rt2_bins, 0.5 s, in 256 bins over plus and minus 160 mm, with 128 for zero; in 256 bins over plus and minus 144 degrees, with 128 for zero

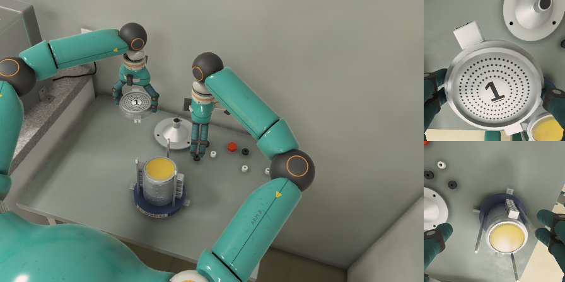R 514 -88 262, -1 1 -100, -94 -34 0, 96, tips 0 -57 146, 12 56 147, -12 56 147. L 601 139 226, 1 0 -100, 4 -100 0, 96, tips 0 57 146, 12 -56 147, -12 -56 147. Base. Camera -141 -252 999, 66 12 -74, 31 -94 12

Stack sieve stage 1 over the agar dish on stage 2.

0 170 72 128 128 128 121 60 128 128 128 128 128 128 128 128 128 67 69 139 128 128 158 91 128 128 128 128 128 128 128 128 128 128 128 128
